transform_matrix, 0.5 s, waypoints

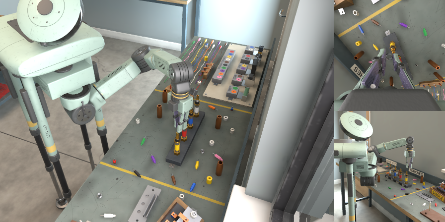R 620 228 1055, 1 0 -100, -100 -2 -1, 17. Base. Camera 1235 -385 1854, -57 51 -64, 66 75 0
matrix: 0.016 -1.000 0.008 0.620 -1.000 -0.016 -0.002 0.228 0.002 -0.008 -1.000 1.055; gripper: 0.017
base: 0.000 0.000 0.000

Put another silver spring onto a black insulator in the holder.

matrix: 0.014 -1.000 -0.002 0.605 -1.000 -0.014 -0.004 0.234 0.004 0.002 -1.000 1.060; gripper: 0.012
